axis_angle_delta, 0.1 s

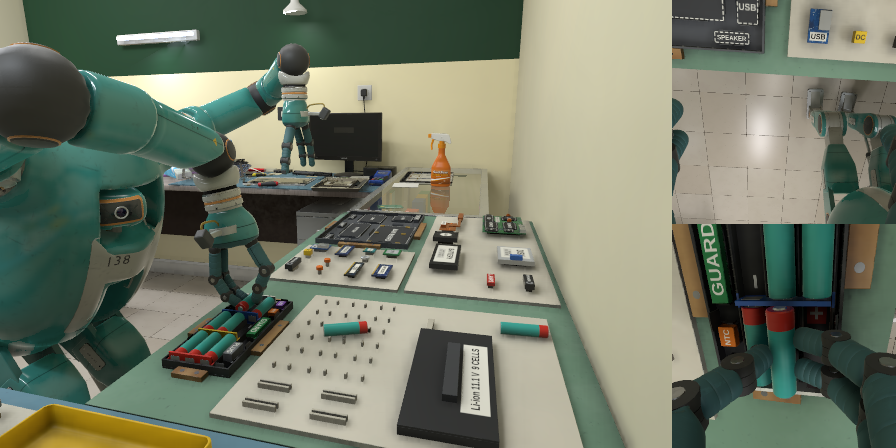R 429 -88 33, 20 -1 -98, -98 -1 -20, 12, tips 0 -16 145, 12 13 146, -12 13 146. L 367 313 203, 0 0 -100, 0 -100 0, 126, tips 0 75 145, 12 -74 147, -12 -74 147. Base. Camera 778 -735 327, -28 93 -24, 96 28 -2

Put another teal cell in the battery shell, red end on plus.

right position: 0.0 0.0 0.0; gripper: 0.0; thumb: 0.0 0.9 -0.3; index: 0.0 -0.7 -0.3; middle: 0.0 -0.7 -0.2
base: 0.0 0.0 0.0
